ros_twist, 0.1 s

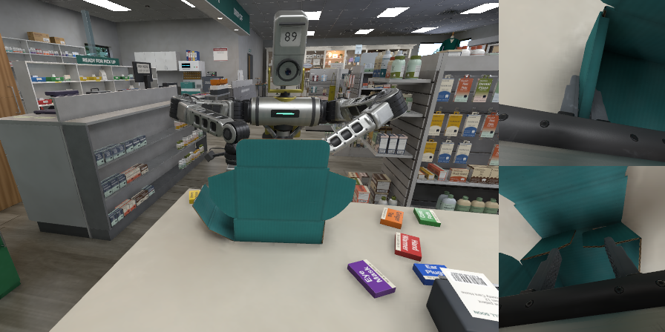R 498 -154 89, 2 0 -100, -100 -4 -2, 63. L 513 88 26, 49 2 -87, 3 -100 0, 10. Base. Camera 1166 -60 446, -93 -8 -35, -8 100 0

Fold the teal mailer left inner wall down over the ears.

right_twist: {linear: {x: 0.000, y: 0.000, z: 0.000}, angular: {x: 0.00, y: 0.00, z: 0.00}}
right_gripper: {position: 0.065}
left_twist: {linear: {x: 0.000, y: 0.000, z: 0.000}, angular: {x: 0.00, y: 0.00, z: 0.00}}
left_gripper: {position: 0.008}
cmd_vel: {linear: {x: 0.000, y: 0.000}, angular: {z: 0.00}}
